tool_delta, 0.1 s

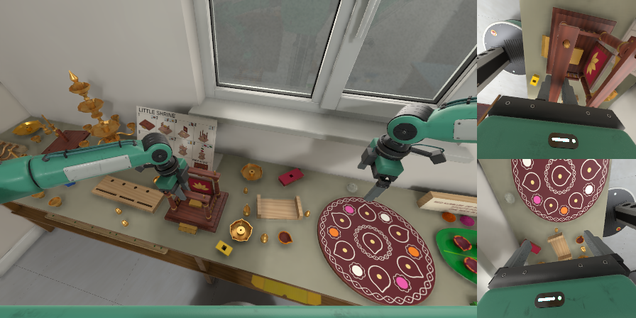R 379 472 351, 0 100 0, -25 0 -97, 110. L -189 583 379, 18 98 -6, 26 1 97, 23. Base. Head 0 47. Camera 773, 0 73 68, 100 0 0

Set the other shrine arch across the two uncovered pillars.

R500500500 L502500508500500500477 B500500500 E500500
